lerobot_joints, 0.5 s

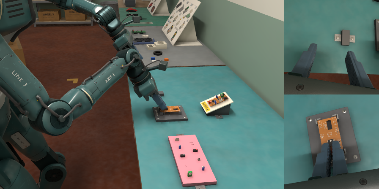R joints 24 0 -39 87 -10 -82 -133, 535 -45 41, 56 -8 -83, -14 -99 0, 6. L joints 63 53 -82 116 -140 62 56, 501 170 133, 57 -17 -81, -28 -96 1, 50. Torso joints 450. Base. Camera 279 -791 494, 21 86 -46, 97 -23 1
{"right_j1.pos": 24.4, "right_j2.pos": -0.2, "right_j3.pos": -38.8, "right_j4.pos": 86.8, "right_j5.pos": -9.7, "right_j6.pos": -82.3, "right_j7.pos": -133.0, "right_grip.pos": 5, "left_j1.pos": 62.7, "left_j2.pos": 52.5, "left_j3.pos": -81.9, "left_j4.pos": 116.0, "left_j5.pos": -140.1, "left_j6.pos": 61.6, "left_j7.pos": 56.1, "left_grip.pos": 45, "t1.pos": 450.4, "forward.pos": 0.0, "left.pos": 0.0, "turn_left.pos": 0.0}

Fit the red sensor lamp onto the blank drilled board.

{"right_j1.pos": 24.6, "right_j2.pos": -0.2, "right_j3.pos": -38.6, "right_j4.pos": 87.1, "right_j5.pos": -9.2, "right_j6.pos": -82.9, "right_j7.pos": -133.3, "right_grip.pos": 0, "left_j1.pos": 62.7, "left_j2.pos": 52.6, "left_j3.pos": -81.8, "left_j4.pos": 116.1, "left_j5.pos": -140.1, "left_j6.pos": 61.6, "left_j7.pos": 56.1, "left_grip.pos": 45, "t1.pos": 450.5, "forward.pos": -0.1, "left.pos": 0.0, "turn_left.pos": 0.0}
